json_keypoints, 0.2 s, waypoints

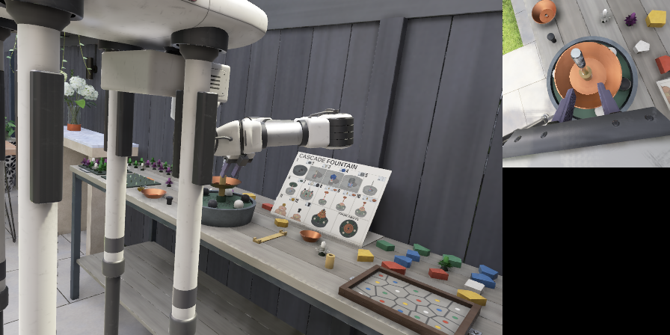R 607 257 183, 8 50 -86, 99 -14 0, 42. Base. Camera -305 -689 446, 73 67 -17, 69 -72 11
{"arm": {"points": [597.9, 196.2, 285.8, 576.5, 261.2, 182.6, 637.4, 252.3, 182.7]}, "base": [0.0, 0.0, 0.000]}

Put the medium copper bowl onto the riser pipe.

{"arm": {"points": [567.3, 174.3, 291.9, 545.5, 239.1, 188.6, 606.5, 230.3, 188.6]}, "base": [0.0, -0.1, 0.000]}
